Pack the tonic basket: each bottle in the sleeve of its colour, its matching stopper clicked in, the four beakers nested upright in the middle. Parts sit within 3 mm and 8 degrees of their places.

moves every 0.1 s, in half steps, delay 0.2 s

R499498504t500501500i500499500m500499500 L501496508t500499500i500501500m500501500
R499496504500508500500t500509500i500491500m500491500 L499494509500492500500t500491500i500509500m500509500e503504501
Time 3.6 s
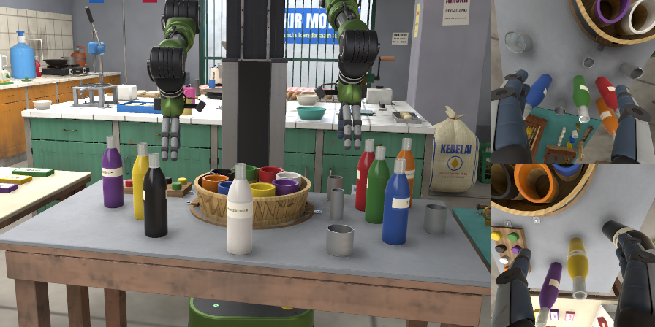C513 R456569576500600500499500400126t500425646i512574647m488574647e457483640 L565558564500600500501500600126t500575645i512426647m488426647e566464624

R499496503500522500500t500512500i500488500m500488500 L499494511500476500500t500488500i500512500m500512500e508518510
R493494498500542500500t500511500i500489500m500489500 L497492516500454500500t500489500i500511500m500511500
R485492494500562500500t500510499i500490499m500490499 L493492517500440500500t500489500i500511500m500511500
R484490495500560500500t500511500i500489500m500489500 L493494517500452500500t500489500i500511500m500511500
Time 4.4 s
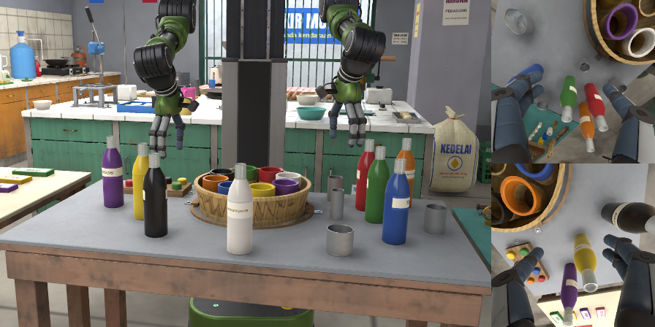C513 R454568575500600500463500407087t500447646i512552647m488552647e453482639 L564558565500600500469500595088t500553646i512448647m488448647e569474631

R501498504t500511500i500488500m500488500 Lt500489500i500511500m500511500
Rt500512500i500488500m500488500 Lt500489500i500512500m500512500
Rt500504500i500498500m500498500 Li500507500m500507500
R500496506t500511498i500492499m500492499 Lt500490498i500508499m500508499
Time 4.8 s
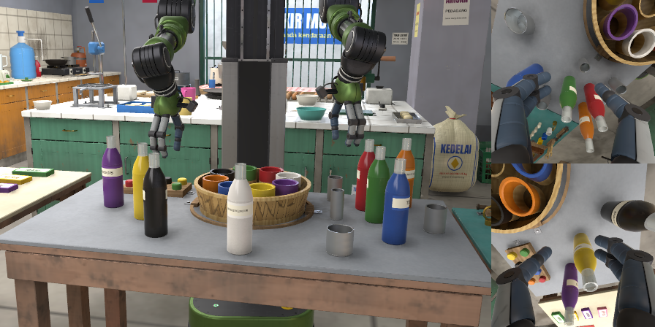C513 R454568574500600501462500407061t500460646i512538647m488538647e453482639 L564558565500600500468500595063t500540646i512461647m488461647e569474631

R501496508t500504500i500496500m500496500 Lt500496500i500504500m500504500
R501496508t500511498i500491499m500491499 Lt500491498i500508499m500508499
Rt500522494i500482496m500482496 Lt500480494i500516496m500516496
R501496504t500499500i500499500m500499500 Lt500501500i500501500m500501500
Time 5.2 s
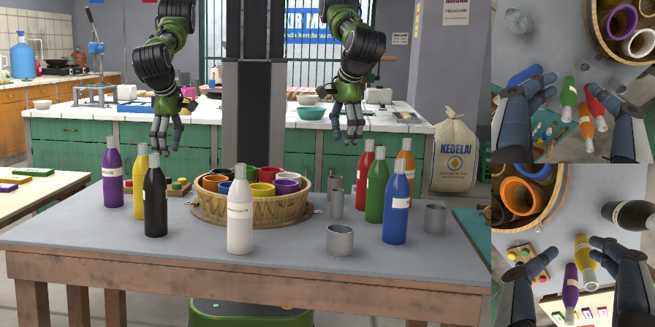C513 R454568575500600501462500407045t500469645i512531647m488531647e453483640 L564558565500600500469500595046t500531645i512469647m488469647e569474631

Ri500504501m500504501 Lt500506502
Li500492502m500492502
hold
R503496501500508500500 L499498504500484500500
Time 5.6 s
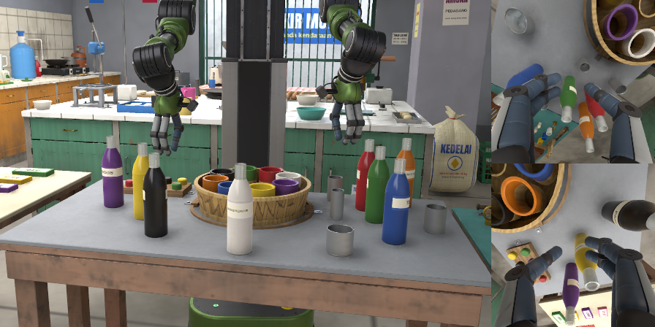C513 R454568575500600500462500407038t500472645i512527646m488527646e453483641 L564558565500600500469500595038t500528645i512473646m488473646e569474631

R507494496500520500500 L500498500500458500500
R511490484498538501500 L500500500500432500500
R518482473498558501500 L498500501498414501500
R523470461498574501500 L497498505498406501500
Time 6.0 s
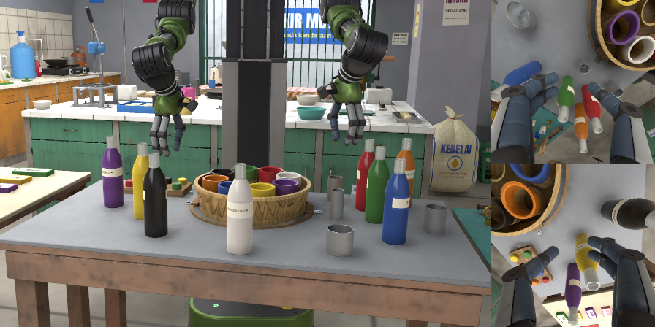C513 R455568574500600501456500410043t500469645i512530647m488530647e453483640 L564558565500600500456500590043t500531646i512470646m488470646e569474631

R525456454500586500500 L497494509498406501500
R517446454499590498500 L500490519500408500500
R503442459499592498500 L501488535500410500500
R486444469499592498500 L505488553498412501500
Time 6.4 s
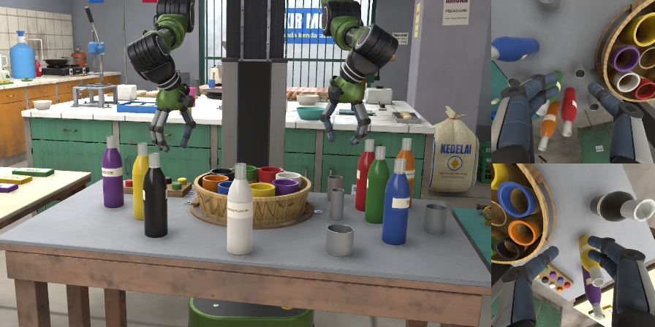C513 R458563567499600500423499436043t500469645i512530647m488530647e452482639 L564558565501600500416501555044t500531646i512470646m488470646e572483639

R468448481500592500500 L509488573498414501500
R453456492498592501500 L514488588499414503500
R440468503498592501500 L518488597499414503500
R432482510498592501500 L518490599500412500500
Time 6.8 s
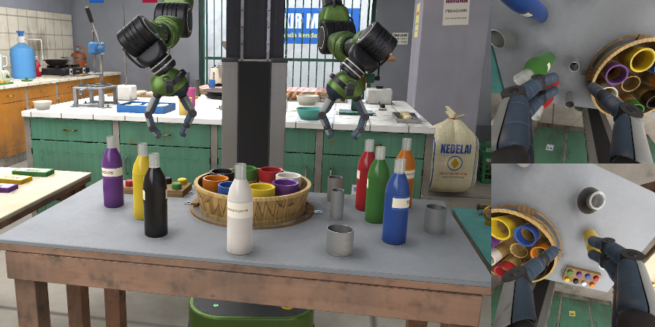C513 R456554561499600501401499485044t500469645i512530647m488530647e450485643 L565556573501600500400501506044t500531646i512470646m488470646e573496656

R427496514500592500500 L517492596500412500500
R425506516498592501500 L515494584500414500500
R427512520498592501500 L512496568500416500500
R433512520498590501500 L509498547500426500500
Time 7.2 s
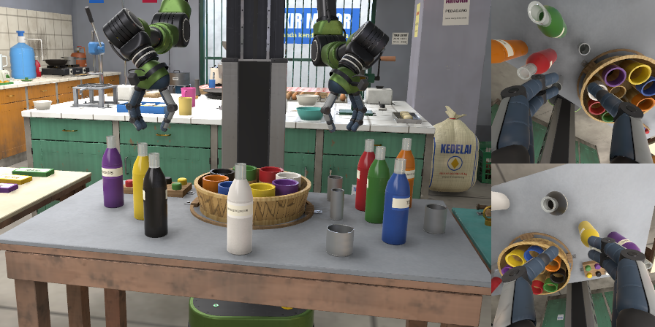C513 R444551562499600501408499538044t500469645i512530647m488530647e447492652 L568554590500600500410500456044t500531646i512470646m488470646e571506680

R443510519498586501500 L505498528500442500500
R454508515498572501500 L503500514500462500500
R468508511498552501500 L502500506500480500500
R479504507498532501500
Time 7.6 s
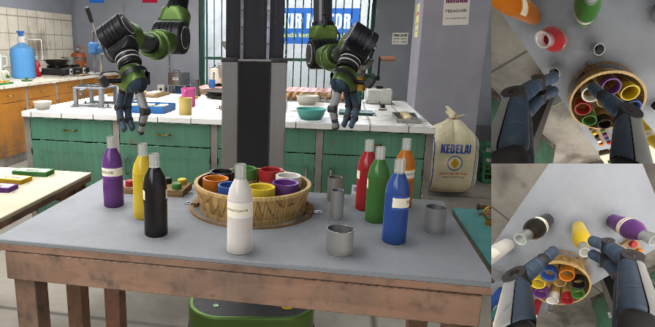C513 R433553565500600501439499579044t500469645i512530647m488530647e445498661 L569554597500600500435500424044t500531646i512470646m488470646e569509695

hold
L501498502
hold
hold
